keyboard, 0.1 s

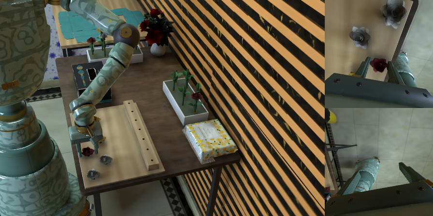R -632 757 746, 0 100 0, -83 0 -55, 110. L -237 1011 995, -1 100 1, -95 0 -31, 48. Base. Camera 1040, 2 62 78, 100 -4 0

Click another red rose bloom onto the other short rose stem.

L> d1 r10 w1 x11
